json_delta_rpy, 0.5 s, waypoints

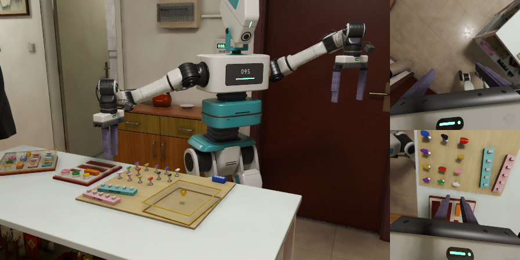R 178 -634 104, 0 -1 -100, 61 -79 1, 33. L 521 235 313, 0 0 -100, 0 -100 0, 128. Base. Camera 1497 -923 538, -87 43 -25, 44 90 0

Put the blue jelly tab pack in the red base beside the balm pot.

{"right": {"position": {"x": 110.8, "y": 169.7, "z": 3.5}, "rotation": {"roll": 0.8, "pitch": 0.1, "yaw": -1.3}, "grip": 0.27}, "left": {"position": {"x": 0.0, "y": -0.1, "z": 0.0}}, "base": {"forward": -0.1, "left": 0.0, "turn_left": 0.0}}
